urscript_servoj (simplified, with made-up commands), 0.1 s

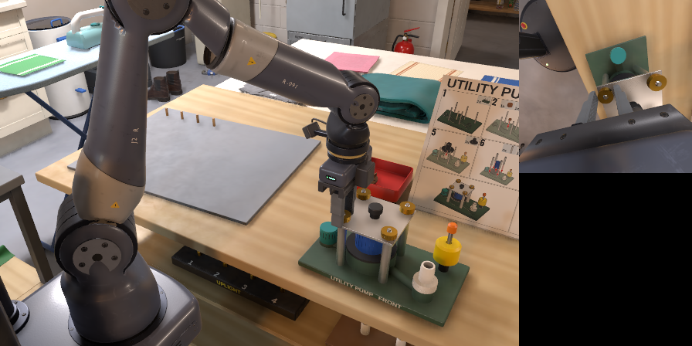R joints 40 26 93 0 62 -129, 373 -266 132, 0 0 -100, 100 -2 0, 32. Torso joints 487. Base. Camera -275 -528 651, 70 47 -53, 54 -84 -4
servoj([0.7055, 0.4467, 1.6233, -0.0007, 1.0734, -2.2528])
rq_move(181)
set_torso([0.487])
set_base([0.000, 0.000, 0.0000])

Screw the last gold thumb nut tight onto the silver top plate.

servoj([0.7046, 0.4481, 1.6225, -0.0019, 1.0727, -2.6787])
